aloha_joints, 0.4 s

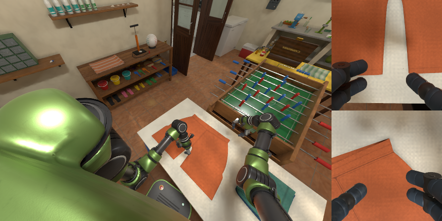R joints 4 36 64 37 -84 115, 722 -191 206, -1 0 -100, -46 -89 1, 46, tips 0 -32 145, 12 31 147, -12 31 147. L joints -11 -4 111 42 -109 93, 410 93 145, -1 0 -100, -37 -93 0, 45, tips 0 31 145, 12 -30 147, -12 -30 147. Torso joints 747. Base. Head 32 51. Camera 119 49 946, 52 33 -79, 54 -84 0
[-0.194, -0.076, 1.937, 0.728, -1.904, 1.617, 0.35, 0.000, 0.031, 0.145, 0.012, -0.030, 0.147, -0.012, -0.030, 0.147, 0.064, 0.636, 1.125, 0.637, -1.459, 2.011, 0.36, 0.000, -0.032, 0.145, 0.012, 0.031, 0.147, -0.012, 0.031, 0.147, 0.747, 0.000, 0.000, 0.000, 0.565, 0.897]

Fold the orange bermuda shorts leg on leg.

[-0.218, -0.090, 1.960, 0.723, -1.896, 1.637, 0.36, 0.000, 0.032, 0.145, 0.012, -0.031, 0.147, -0.012, -0.031, 0.147, 0.078, 0.614, 1.165, 0.645, -1.478, 2.010, 0.37, 0.000, -0.032, 0.145, 0.012, 0.031, 0.147, -0.012, 0.031, 0.147, 0.746, 0.039, 0.116, 0.094, 0.565, 0.896]
